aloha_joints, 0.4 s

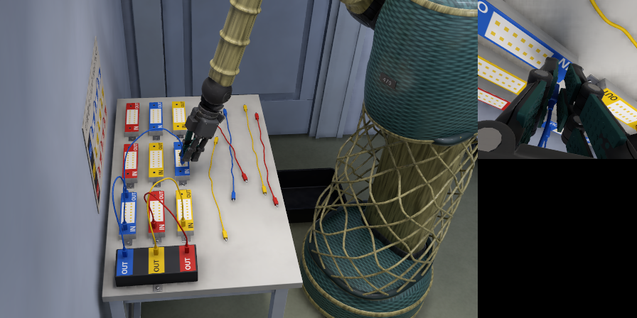R joints 133 -2 -4 117 -13 7 20, 729 -255 83, 38 -5 -92, 13 99 0, 11. Torso joints 714. Camera 1384 810 1219, -46 -58 -68, -81 59 4
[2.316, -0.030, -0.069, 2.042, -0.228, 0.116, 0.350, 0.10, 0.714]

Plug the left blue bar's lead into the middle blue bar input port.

[2.298, -0.037, -0.072, 2.027, -0.222, 0.122, 0.352, 0.00, 0.714]
